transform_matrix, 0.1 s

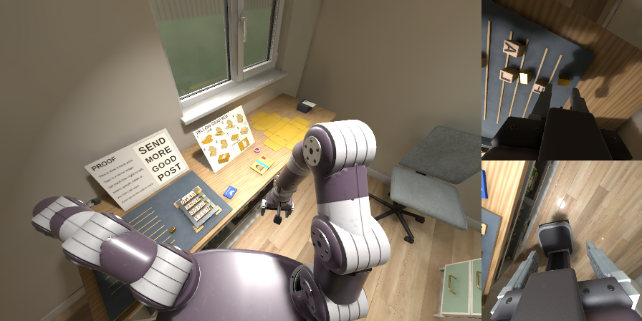R 329 -116 179, 0 0 -100, 0 -100 0, 94. L 227 694 69, 0 -2 -100, 44 90 -1, 38. Base. Camera 20 10 852, 67 5 -74, 8 -100 0
right matrix: 1.000 0.000 -0.001 0.329 0.000 -1.000 -0.001 -0.116 -0.001 0.001 -1.000 0.179; gripper: 0.094
left matrix: -0.899 0.438 0.001 0.227 0.438 0.899 -0.016 0.694 -0.008 -0.014 -1.000 0.069; gripper: 0.038
base: 0.000 0.000 0.000

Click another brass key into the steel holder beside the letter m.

right matrix: 1.000 0.000 -0.001 0.329 0.000 -1.000 0.000 -0.116 -0.001 0.000 -1.000 0.179
left matrix: -0.899 0.439 -0.001 0.226 0.439 0.899 -0.009 0.696 -0.003 -0.008 -1.000 0.068
